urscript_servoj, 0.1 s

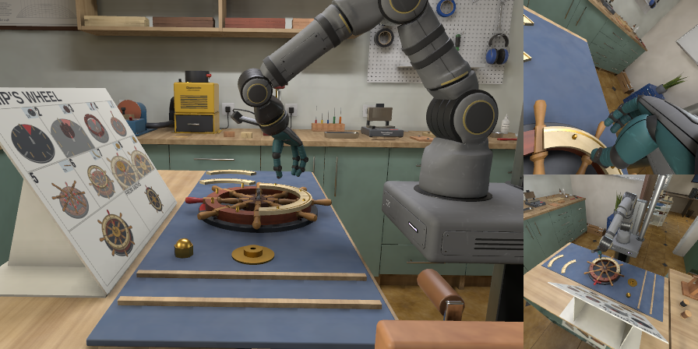R joints -10 28 -13 100 -18 81 146, 402 -76 83, 0 0 -100, -77 -63 0, 35, tips 12 15 105, 18 63 106, 3 63 106. Torso joints 579. Base. Camera 450 808 268, 1 -98 -21, -100 -2 1
servoj([-0.1819, 0.4920, -0.2205, 1.7540, -0.3098, 1.4196, 2.5439])
rq_move(144)
set_thumb([0.012, 0.015, 0.105])
set_index([0.018, 0.063, 0.106])
set_middle([0.003, 0.063, 0.106])
set_torso([0.579])
set_base([0.000, 0.000, 0.0000])

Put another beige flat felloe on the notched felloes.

servoj([-0.0831, 0.5801, -0.2476, 1.5980, -0.4163, 1.3587, 2.2826])
rq_move(142)
set_index([0.018, 0.064, 0.106])
